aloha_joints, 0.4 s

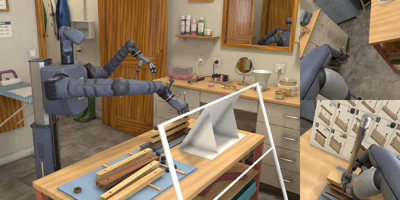R joints 94 5 -104 67 57 -59 112, 703 70 115, 19 40 -90, 90 -43 0, 8, tips 16 30 124, 15 61 126, 7 45 63, -10 43 56, -22 42 51. L joints 15 78 26 116 81 -99 20, 418 446 278, 0 0 -100, -100 0 0, 96, tips 15 12 123, 21 -106 124, 4 -106 125, -13 -107 122, -28 -104 102. Torso joints 676. Base. Camera 760 -1720 687, -14 96 -26, 99 14 0
[0.268, 1.355, 0.456, 2.026, 1.420, -1.720, 0.357, 1.00, 0.015, 0.012, 0.123, 0.021, -0.106, 0.124, 0.004, -0.106, 0.125, -0.013, -0.107, 0.122, -0.028, -0.104, 0.102, 1.647, 0.082, -1.811, 1.171, 0.992, -1.031, 1.947, 0.09, 0.016, 0.030, 0.124, 0.015, 0.061, 0.126, 0.007, 0.045, 0.063, -0.010, 0.043, 0.056, -0.022, 0.042, 0.051, 0.676, 0.000, 0.000, 0.000]

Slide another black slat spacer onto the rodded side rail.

[0.268, 1.355, 0.456, 2.026, 1.420, -1.720, 0.357, 1.00, 0.015, 0.012, 0.123, 0.021, -0.106, 0.124, 0.004, -0.106, 0.125, -0.013, -0.107, 0.122, -0.028, -0.104, 0.102, 1.648, 0.082, -1.810, 1.172, 0.992, -1.033, 1.947, 0.17, 0.016, 0.024, 0.124, 0.015, 0.069, 0.126, 0.007, 0.044, 0.064, -0.010, 0.042, 0.057, -0.022, 0.041, 0.053, 0.676, 0.000, 0.000, 0.000]
